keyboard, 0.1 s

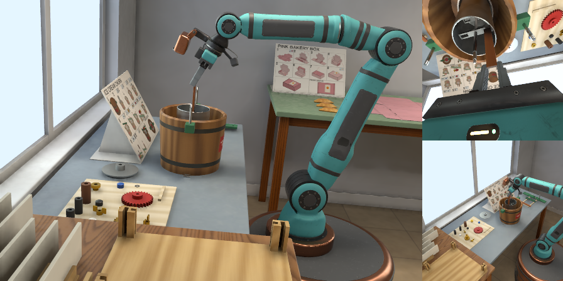R -33 323 1619, -45 89 2, -4 0 -100, 21. Base. Camera 645, 2 31 95, 100 -8 0

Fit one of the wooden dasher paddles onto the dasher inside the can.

> f3 x9
